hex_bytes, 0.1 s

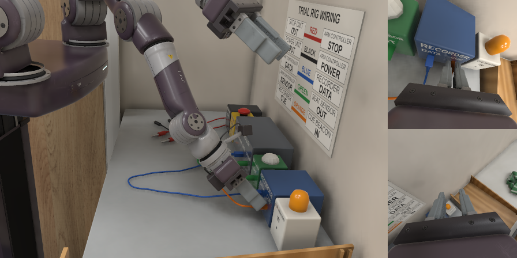R 134 95 571, 70 57 -43, -53 0 -85, 34. L 164 435 663, 71 68 -15, 5 -27 -96, 11. Base. Camera 483, 2 38 92, 100 -6 0

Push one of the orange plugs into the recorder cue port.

800800800800800800A39809800808800800800FFF800800800
